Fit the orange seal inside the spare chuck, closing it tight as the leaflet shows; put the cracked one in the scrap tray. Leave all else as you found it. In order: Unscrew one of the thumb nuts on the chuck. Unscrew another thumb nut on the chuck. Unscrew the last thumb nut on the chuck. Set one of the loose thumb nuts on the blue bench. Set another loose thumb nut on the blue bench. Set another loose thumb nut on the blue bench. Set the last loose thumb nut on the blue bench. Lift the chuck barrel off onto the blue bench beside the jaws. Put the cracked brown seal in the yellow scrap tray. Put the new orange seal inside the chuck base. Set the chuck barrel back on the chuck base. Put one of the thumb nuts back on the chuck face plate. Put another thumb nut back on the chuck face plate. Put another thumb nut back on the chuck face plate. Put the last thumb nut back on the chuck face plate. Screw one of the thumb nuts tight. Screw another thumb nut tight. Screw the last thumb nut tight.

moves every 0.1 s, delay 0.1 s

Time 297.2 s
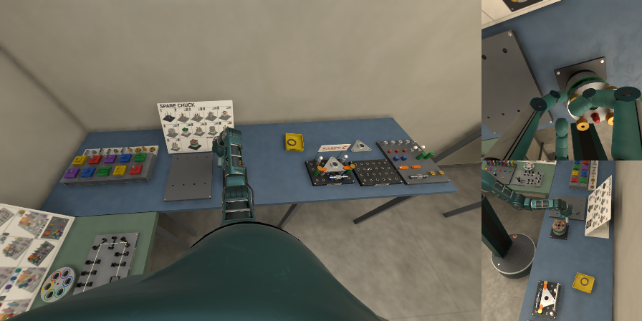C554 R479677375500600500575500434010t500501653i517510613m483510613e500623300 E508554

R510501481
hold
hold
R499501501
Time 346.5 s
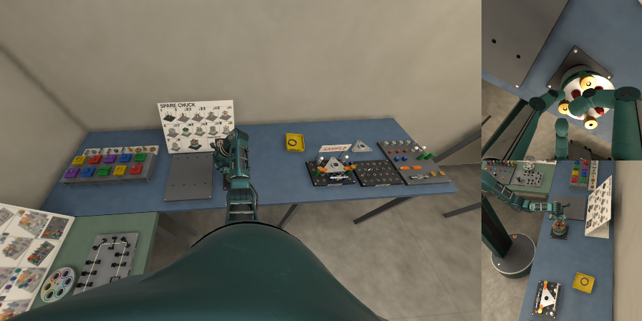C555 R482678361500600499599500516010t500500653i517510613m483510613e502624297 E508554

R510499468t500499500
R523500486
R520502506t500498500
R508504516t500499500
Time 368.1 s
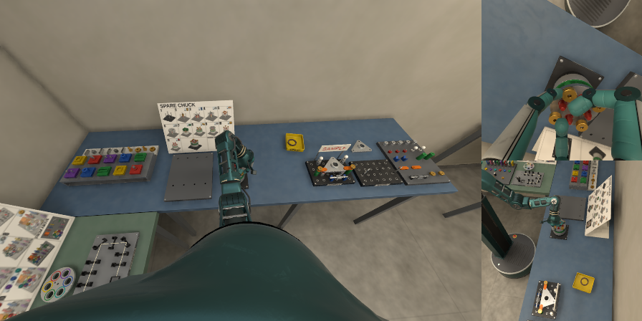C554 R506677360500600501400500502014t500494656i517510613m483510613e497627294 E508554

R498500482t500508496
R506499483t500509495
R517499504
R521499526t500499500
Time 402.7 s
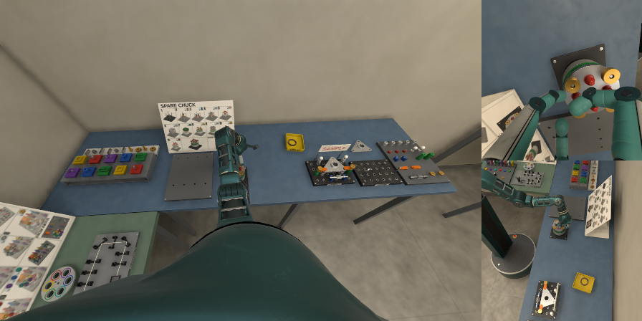C554 R498677380500600500434500425010t500500652i517510613m483510613e496621302 E508554

hold
hold
R505500493
R510501487
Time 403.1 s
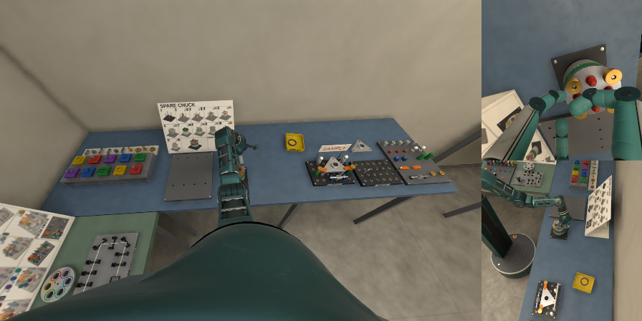C554 R498677379500600500434500425010t500500652i517510613m483510613e496621300 E508554

R513501489
R514502493499500500500
R515503489t500504498
R513502486
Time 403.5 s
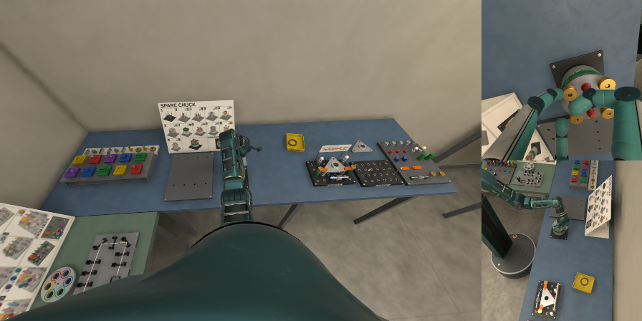C555 R503677376500600501435500424013t500495655i517510613m483510613e499624297 E508554

R517500488t500507497
R518499497t500508496
R503498517t500504498
R485499532t500499500
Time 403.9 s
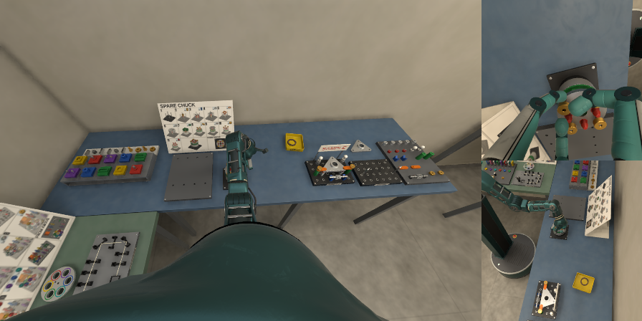C554 R509677375499600500434500425011t500501652i517510613m483510613e501627296 E508554

R473500520
R472501497
R487501484
R503499483
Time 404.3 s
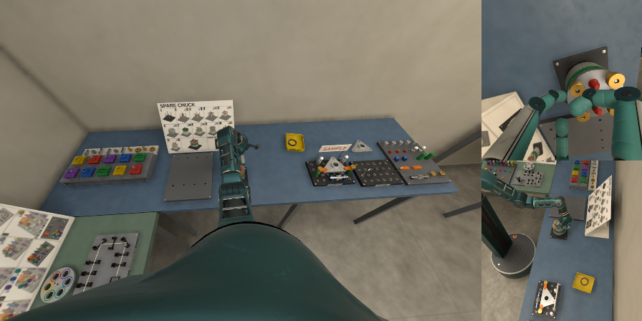C555 R499678379500600500434499424010t500500652i517510613m483510613e497621301 E508554

R512500488
R515502493
R515503490
R513502486
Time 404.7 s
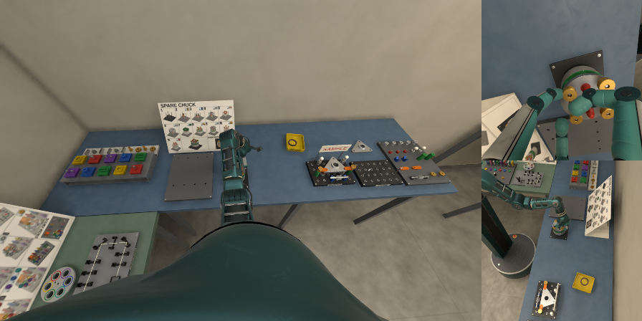C555 R503677376500600501435500424013t500495655i517510613m483510613e499624296 E508554

R517500488t500506498
R518499497t500507497
R503498518t500504498
R485499532t500501500
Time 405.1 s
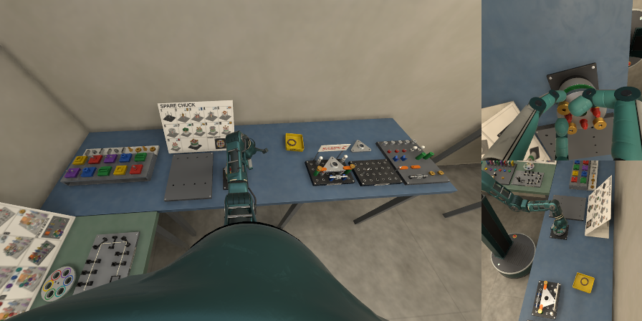C554 R509677376499600500434500425010t500500652i517510613m483510613e502627296 E508554

R473500520t500499500
R472501497
R487500484
R504499483
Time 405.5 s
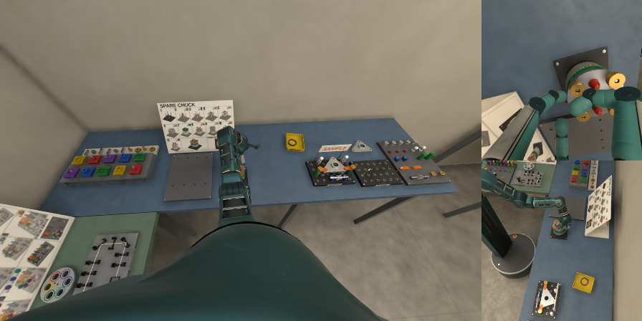C555 R499678379500600500434499424010t500500652i517510613m483510613e497620301 E508554

R512501488
R515503493t500502500
R515503490
R513502486
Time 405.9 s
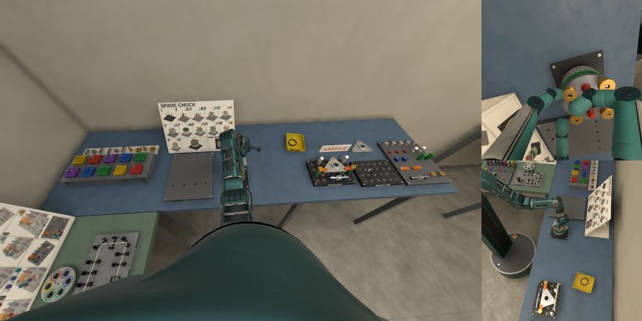C555 R503677376500600501435500424013t500495655i517510613m483510613e499624296 E508554

R516500488t500508496
R518499497
R503498517
R485499532t500499500
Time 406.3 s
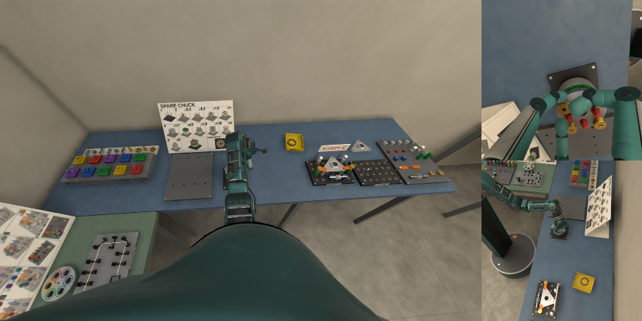C554 R509677376499600500434500425011t500502652i517510613m483510613e502626296 E508554

R473500520t500498501
R472501497
R487501484
R504499483
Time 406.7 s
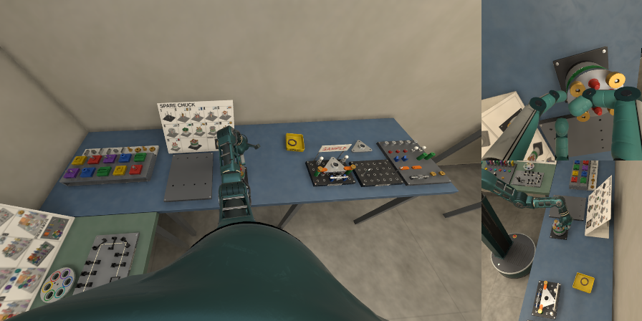C555 R499678379500600500435499424010t500500652i517510613m483510613e497620301 E508554

R512501488
R515502493
R516503490t500504498
R514502486t500506497
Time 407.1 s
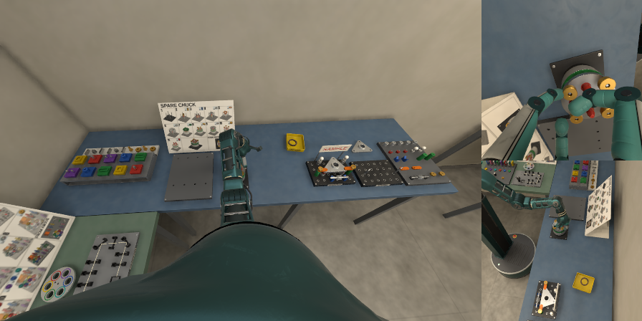C555 R503677376500600501435500424013t500495655i517510613m483510613e499624296 E508554

R517500488t500507496
R518499496t500508496
R503498517
R485499532t500499501
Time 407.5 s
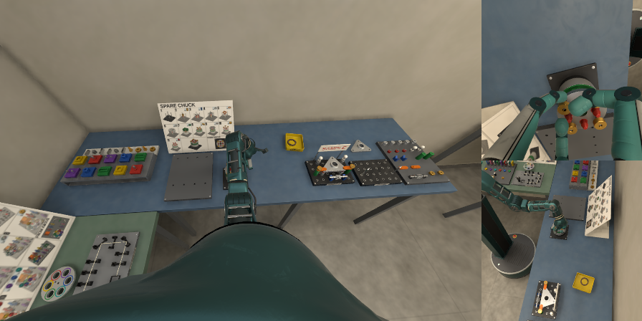C554 R509677376499600500434500425011t500502651i517510613m483510613e501626297 E508554

R473500520
R471501498
R481500490
R494498493
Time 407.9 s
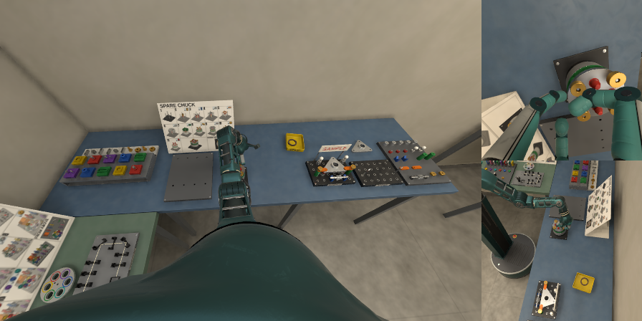C555 R499678379500600499434499424010t500501652i517510613m483510613e497620301 E508554

hold
hold
hold
hold
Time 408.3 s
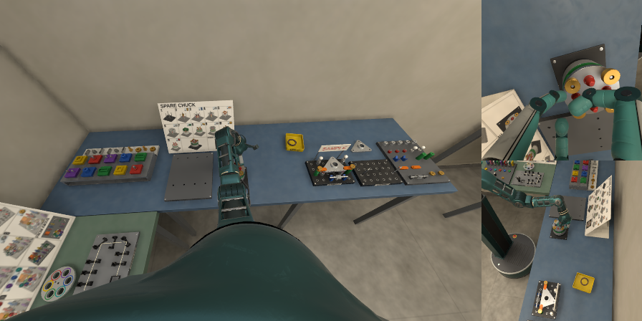C554 R498677380500600500434500424010t500501652i517510613m483510613e496621301 E508554

R505500494
R510501488
R512501489
R514501492
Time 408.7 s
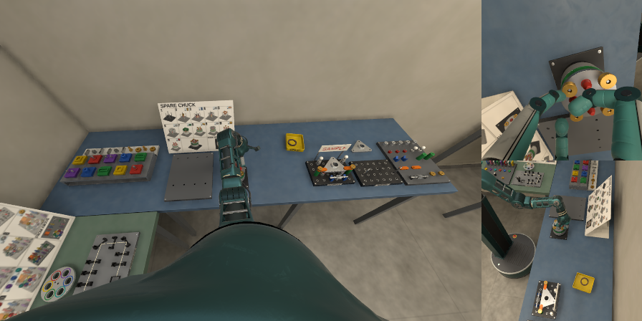C554 R500677378499600501435500424011t500499653i517510613m483510613e498623299 E508554

R515502489
R514502486t500505497
R517501488t500508496
R518499497
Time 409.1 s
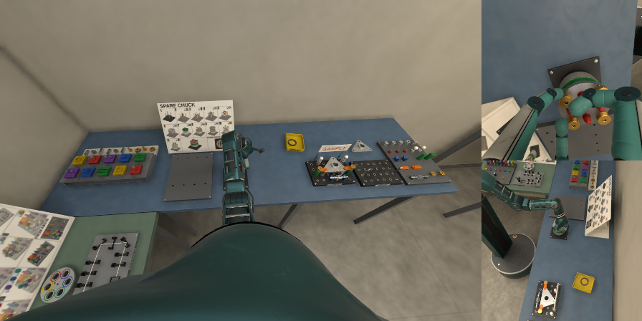C554 R505678374500600500434500424013t500496655i517510613m483510613e499626295 E508554

R503498517
R485499532t500499500
R473500520t500498501
R472501497
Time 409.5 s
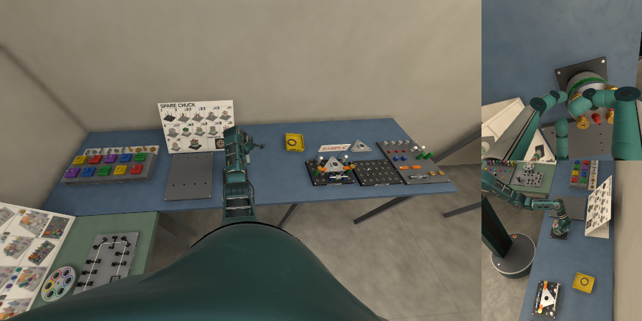C554 R505677382499600500434499425010t500501652i517510613m483510613e500621302 E508554

R487501484
R503500483
R512500488
R515502493
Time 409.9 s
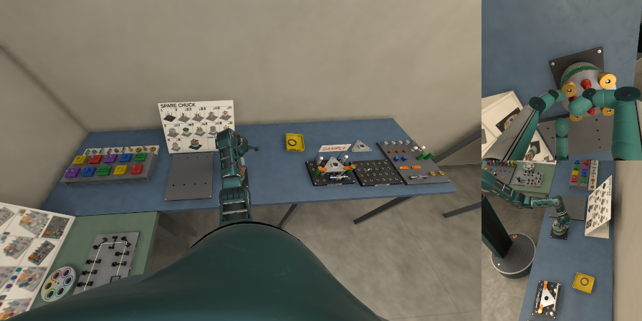C554 R500677378499600501435500424012t500497654i517510613m483510613e498623299 E508554

R515503490t500505498
R513502486t500507497
R517500488t500508496
R518499497t500509495
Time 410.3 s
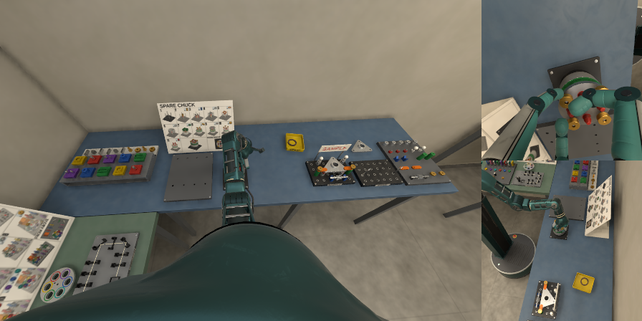C554 R505678374500600500434500424012t500496655i517510613m483510613e499626295 E508554

R503498517t500504498
R485499532t500499501
R473500520t500497501
R472501497
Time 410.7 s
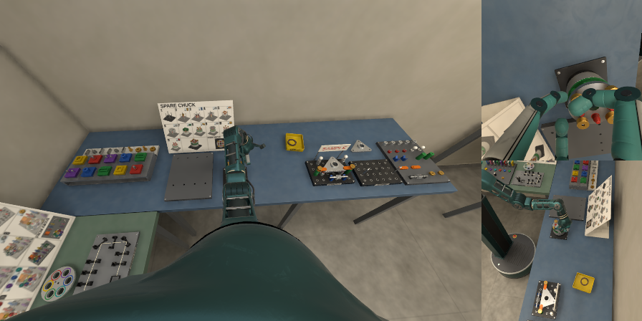C554 R505677382499600500434499425011t500502652i517510613m483510613e500621302 E508554

R487501483
R504499483
R512500488
R515502493t500502500
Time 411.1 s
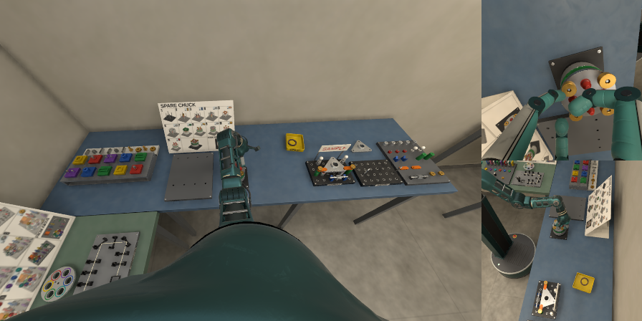C554 R500677378499600501435500424012t500497653i517510613m483510613e498623299 E508554

R515503490
R513502486
R517500488t500508496
R518499497
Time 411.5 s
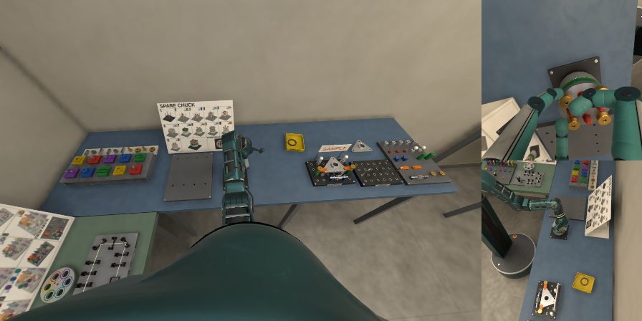C554 R505678374500600500434500424013t500496655i517510613m483510613e499626295 E508554

R503499518
R485499532t500499500
R473499520t500498501
R472501497
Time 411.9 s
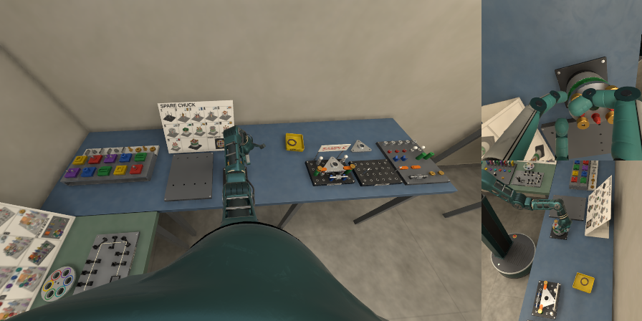C554 R505677382499600500434499425011t500501652i517510613m483510613e500621302 E508554

R487501483
R504500482
R512501488
R515502493
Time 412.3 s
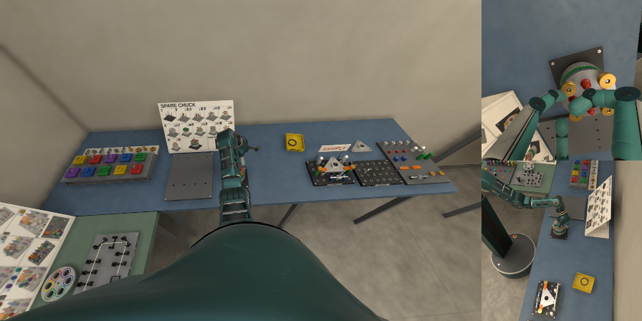C554 R500677378499600502435500424011t500497654i517510613m483510613e498624299 E508554

R516503490t500504498
R514502486t500506497
R517500488t500508496
R518499496t500509496
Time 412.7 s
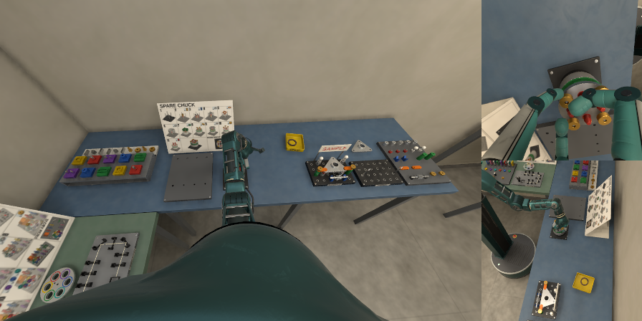C554 R505678374500600500434500424012t500496655i517510613m483510613e499626295 E508554

R503498517t500504498
R485499532t500499501
R473500520t500497501
R471501499
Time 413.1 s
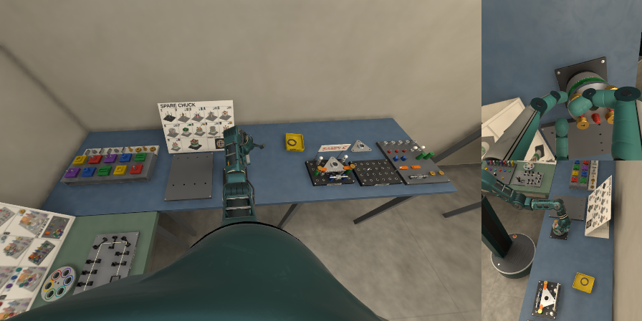C554 R505677382500600500434499425011t500502652i517510613m483510613e500621302 E508554

R481500490
hold
hold
hold
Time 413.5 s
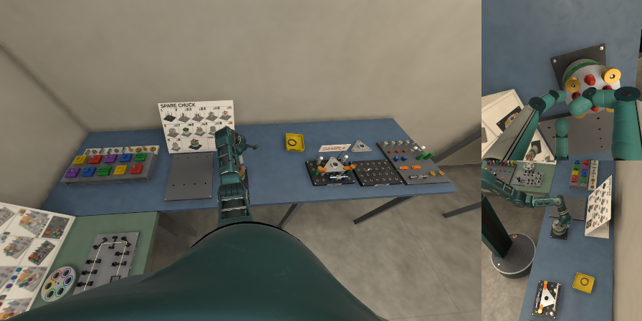C554 R498677380500600500434500424010t500500652i517510613m483510613e497621302 E508554

hold
hold
R505500493
R511501487
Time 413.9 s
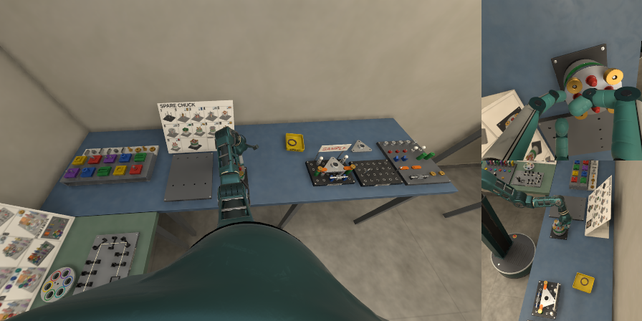C554 R498678379500600500434500424010t500500652i517510613m483510613e496621300 E508554

R513501489
R514501493499500499500t500501500
R515502490
R513502486t500506497
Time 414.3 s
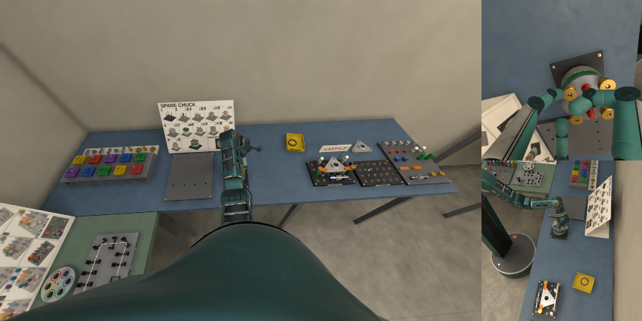C555 R503678376500600501435500424013t500495655i517510613m483510613e499624297 E508554

R517501488t500507496
R518499497t500509496
R503498518t500504498
R484499532t500499501
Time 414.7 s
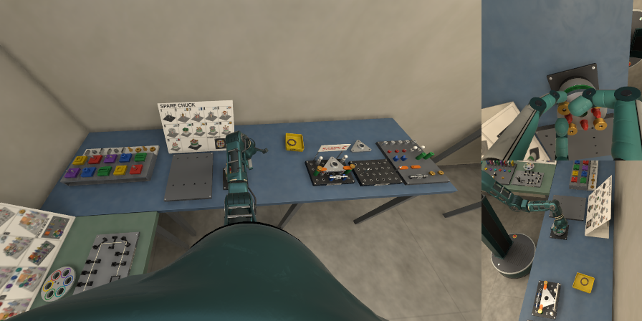C554 R509678376500600500434500424011t500502651i517510613m483510613e501626296 E508554

R473499519
R472501497
R487501484
R503499483
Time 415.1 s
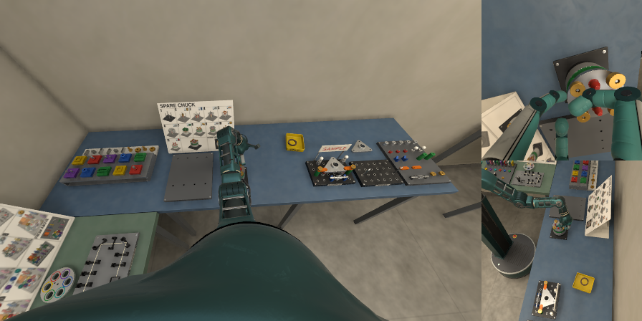C555 R499678379500600499435500424010t500501652i517510613m483510613e497620301 E508554

R512500488
R515502493
R517503490t500503498
R517502485t500504498
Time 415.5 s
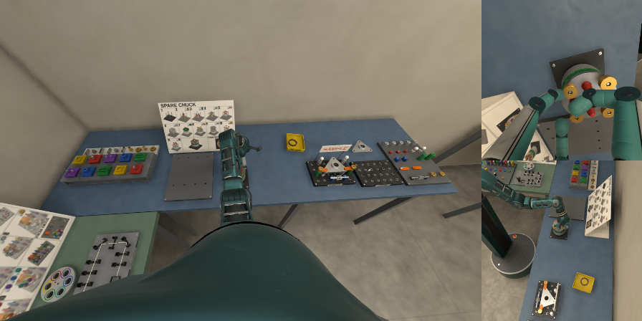C555 R503677377499600501435501424012t500497654i517510613m483510613e499624296 E508554

R523501485t500505497
R521499494t500508496
R503498516
R483499532t500500501
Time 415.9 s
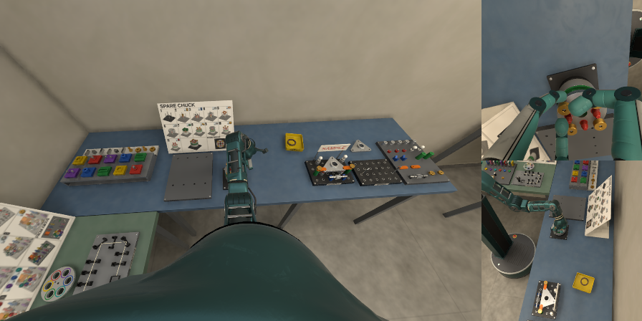C554 R509678376500600500434500424011t500501652i517510613m483510613e501627297 E508554

R472500521t500499501
R471501499
R482500490t500499500
hold
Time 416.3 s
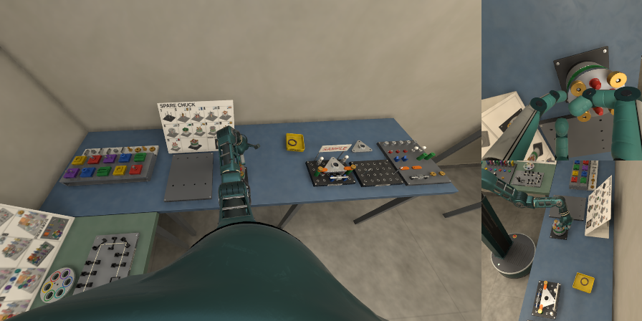C555 R499678379500600499435500424010t500501653i517510613m483510613e497620301 E508554

hold
hold
hold
hold
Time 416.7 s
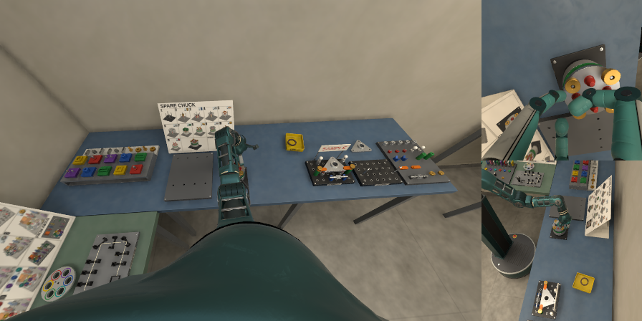C554 R498677380500600500435500424010t500500653i517510613m483510613e496621301 E508554

R505500493
R510500487
R513501489
R514502493
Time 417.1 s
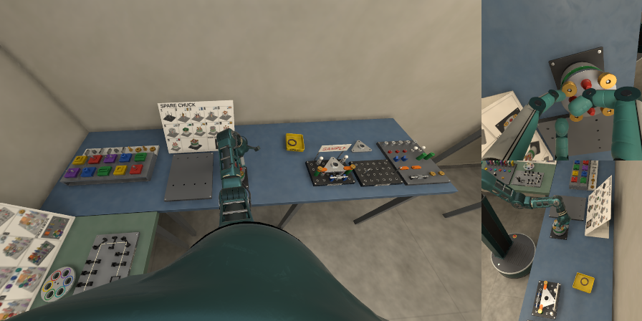C554 R500677378499600501435500424011t500498653i517510613m483510613e498623299 E508554

R516502490t500502499
R519501485t500502499
R523501486t500506497
R522499495
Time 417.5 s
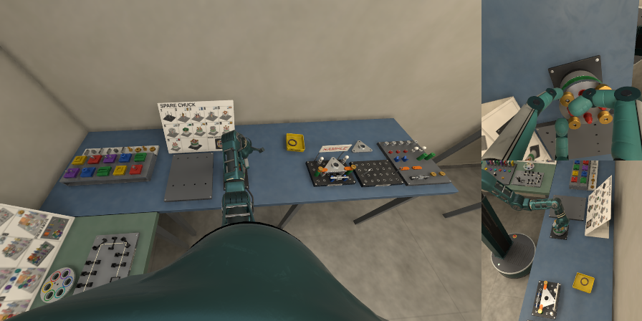C555 R506678374500600500435500424013t500495655i517510613m483510613e500626295 E508554

R503497516
R482499532t500499500
R471500521
R471501498
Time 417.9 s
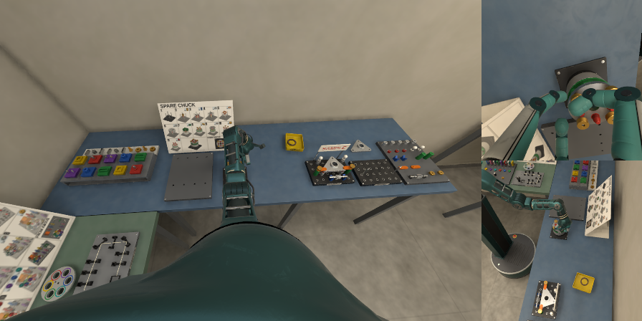C554 R505677382500600500435500424010t500500652i517510613m483510613e500621302 E508554

R482500490
hold
R500499498
hold
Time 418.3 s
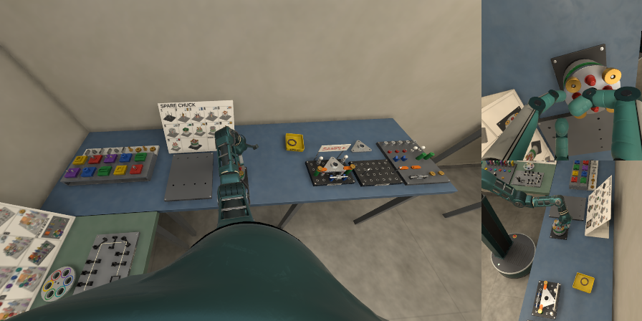C554 R498677380500600500435500424010t500500652i517510613m483510613e496621302 E508554

hold
hold
R500493499
R500485497
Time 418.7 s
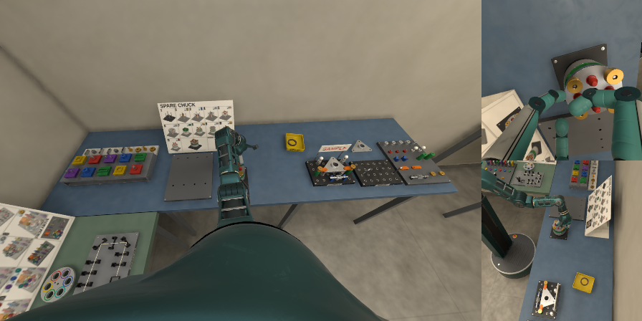C554 R498678379500600500435500424010t500500652i517510613m483510613e496621301 E508554

R499481492
R498480485
R497478475
R496477468
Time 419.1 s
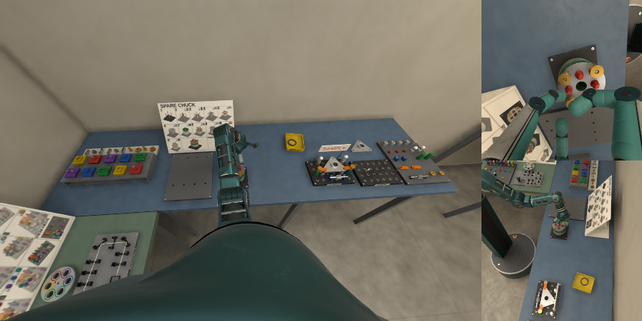C554 R497669375500600500435500424010t500500652i517510613m483510613e496623299 E508554

R496478466
R496481469
R497486477
R498491486
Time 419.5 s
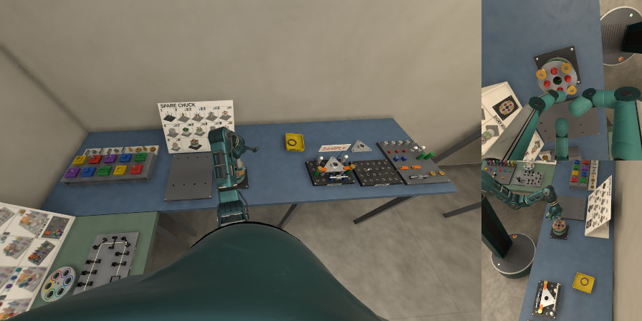C554 R496660362500600501435501424010t500500652i517510613m483510613e496630290 E508554

R499496494
hold
hold
hold
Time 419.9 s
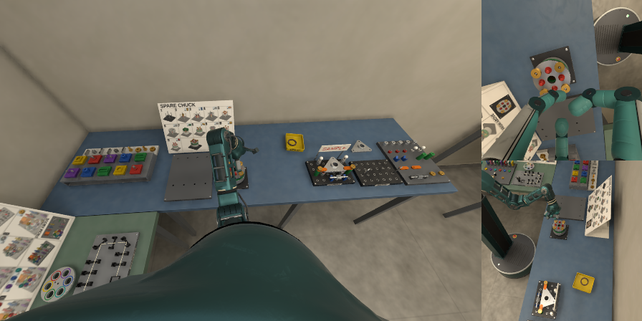C554 R495658359500600500435500424010t500500652i517510613m483510613e496631288 E508554

hold
hold
R500499500
hold
hold
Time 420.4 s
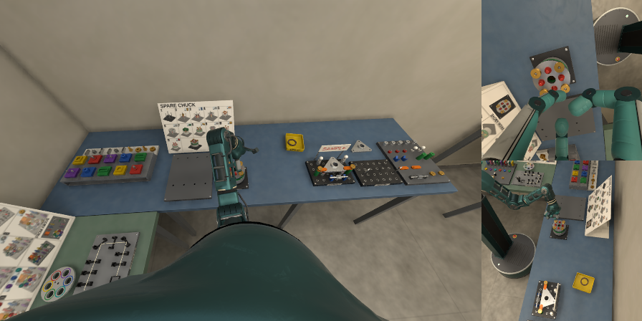C554 R495658359500600500435500424010t500500652i517510613m483510613e496631288 E508554

hold
Rt500496502i501500504m499500504
Rt500476508i508505521m491505521
Rt500447508i530517537m470517537
Rt500430499i544525533m456525533
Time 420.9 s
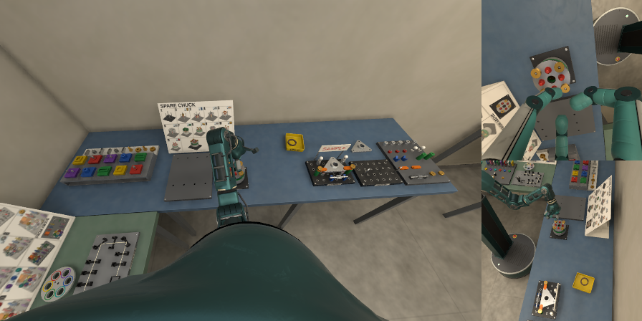C554 R495658359500600500435500424027t500484658i521512627m478513627e496631288 E508554

Rt500446494i546526517m455526517
Rt500467492i529517503m471517503
hold
hold
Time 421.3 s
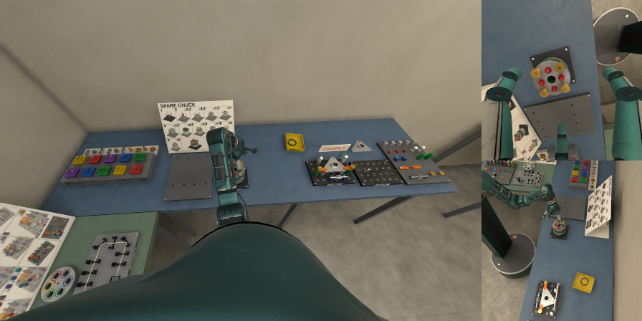C554 R495658359500600500435500424147t500419654i571541653m429541653e496631288 E508554

hold
hold
hold
hold
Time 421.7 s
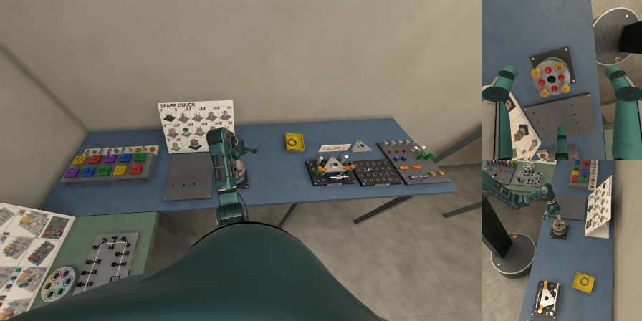C554 R495658359500600500435500424148t500415653i573542653m427542653e496631288 E508554

hold
hold
hold
